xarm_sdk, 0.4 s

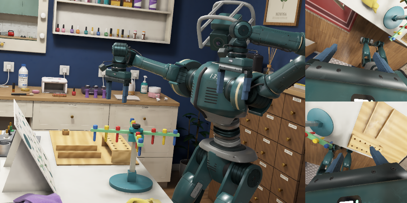R 433 -203 292, 0 1 -100, 36 -93 -1, 80. L 297 349 418, 0 0 -100, 0 -100 0, 110. Base. Camera 1264 1336 603, -54 -82 -17, -84 54 10
right.set_servo_cartesian([432.7, -203.4, 291.9, -179.6, -0.4, 20.9])
right.set_gripper_position(620)
left.set_servo_cartesian([297.3, 349.0, 417.7, 180.0, 0.0, 0.0])
left.set_gripper_position(850)
base.move(0.0, 0.0, 0.0)

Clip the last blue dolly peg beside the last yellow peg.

finish()
